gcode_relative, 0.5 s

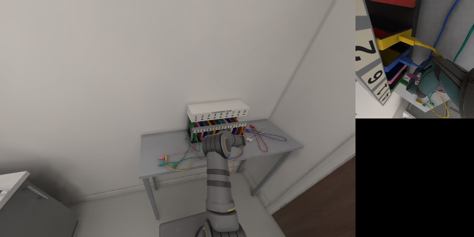R 536 -142 916, 55 83 10, 9 6 -99, 3, tips 15 28 90, 15 49 92, 5 38 52. Base. Camera 25 140 1503, 79 -17 -59, -21 -98 0

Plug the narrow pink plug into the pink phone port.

G91 G1 X7.8 Y-0.3 Z-0.4 A-4.6 B0.5 C1.0 S0.0
